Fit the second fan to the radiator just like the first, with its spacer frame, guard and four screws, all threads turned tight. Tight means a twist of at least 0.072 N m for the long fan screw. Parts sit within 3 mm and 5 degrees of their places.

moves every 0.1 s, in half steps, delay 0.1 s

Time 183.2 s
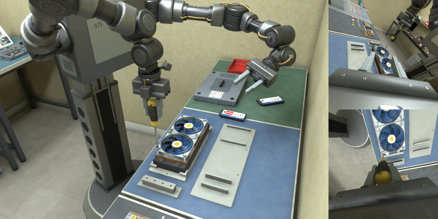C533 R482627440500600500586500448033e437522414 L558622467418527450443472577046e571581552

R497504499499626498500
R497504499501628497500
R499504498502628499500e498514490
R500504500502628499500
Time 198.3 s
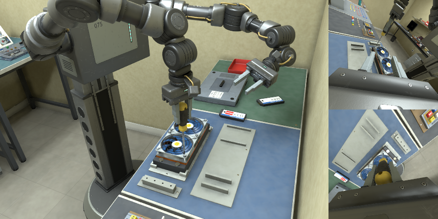C533 R505626429500600500423500437033e448527421 L558622467418527450443472577046e571581552

R501498502500374500500e501502497
R500498500498374501500e501502497
R500500500500374500500
R500500500500374500500e503502501
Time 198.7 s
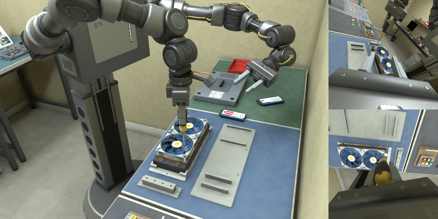C533 R505625429500600500499500400033e448527420 L558621467418527450443472577046e571581552

R500500500500372500500
R501500502500374500500e502504499
R498500501498382501500e501504497
R501504502500422500500
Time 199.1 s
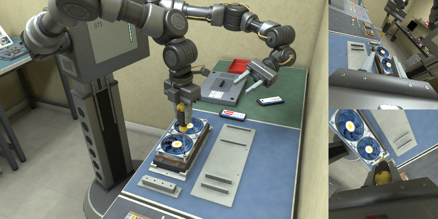C533 R505626429500600500575500434033e449526421 L558622467418527450443472577046e571581552

R500508500501476502500e503516490
R500506500500542500500
R498502501500592500500
R497502499502620499500
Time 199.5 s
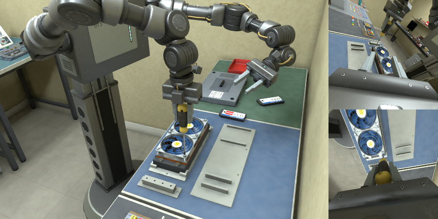C533 R505627429500600500589500454033e449529419 L558621467418527450443472577046e571581552

R497502499502626499500
R497502499502626499500
R498502501500628500500e498520488
R498502501502628499500
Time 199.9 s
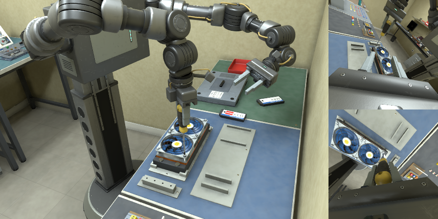C533 R505627429500600500525499403033e448535415 L558622467418527450443472577046e571581552

R498502501500628500500e501520491
R498502501500626500500e500514494
R498502501502626499500e502504499
R498502501502626499500e500500500
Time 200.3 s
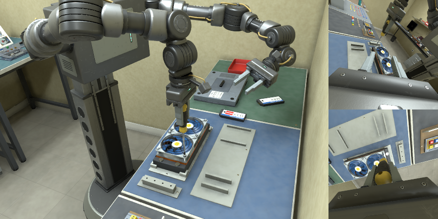C533 R505627429500600499442500419033e448538413 L558621467418527450443472577046e571581552

R498502501502626499500e503500501
R499502503500626500500e503502501
R499502503500626500500e503502501
R499502503502626499500e503502501
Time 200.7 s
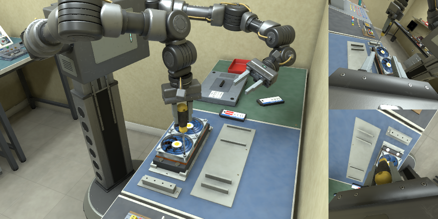C533 R505627429501600499400501492033e448538413 L558621467418527450443472577046e571581552

R500502500502628499500e500500500
R500502500502628499500e503502501
R500502500502626499500e503502501
R501502502502624499500e502504499
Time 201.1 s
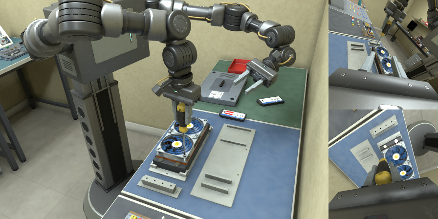C533 R505627429500600500430501571033e448538413 L558621467418527450443472577046e571581552

R501502502502624499500e503500501
R501502502502624499500
R500502500502618499500e502504499
R500502500502580499500
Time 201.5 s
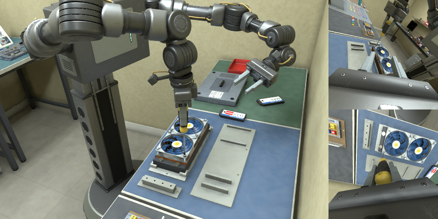C533 R505627429500600499508501600033e448538413 L558621467418527450443472577046e571581552

hold
R498502501500506500500
R500502500
hold
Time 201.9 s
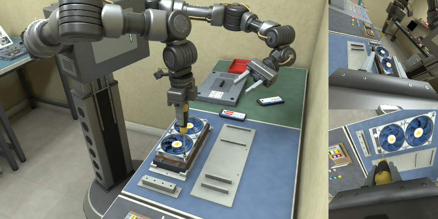C533 R505627429500600500542500591033e448538413 L558621467418527450443472577046e571581552

R500500500
R500494500500500500500
R498492501500474500500e498484507
R498494501500428500500e500476513
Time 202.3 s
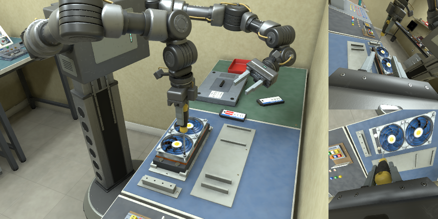C533 R505626429500600500542500591033e448538413 L558622467418527450443472577046e571581552

R499496503500390500500
R499498503500378500500
R500498500500374500500e502472518
R499500498498374501500
